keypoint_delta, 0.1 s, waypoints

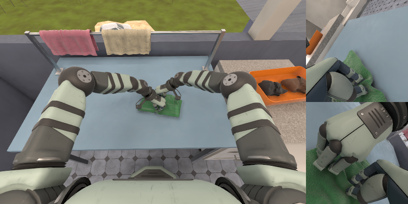R 43 657 448, 0 100 -1, -99 0 16, 3, tips 13 27 104, 18 43 106, 3 42 106, -11 38 103. L 36 657 368, 1 100 1, -99 1 16, 2, tips 11 -26 105, 18 -41 105, 3 -42 106, -11 -38 102. Base. Head 0 57. Camera 1476, 0 84 54, 100 0 0

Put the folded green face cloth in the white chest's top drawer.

R505490500496500501504500499t506538478i497475486m502486492r500500500 L501490501502500497494500499t507460478i497523487m501514492r501505498 B500499500 E498498
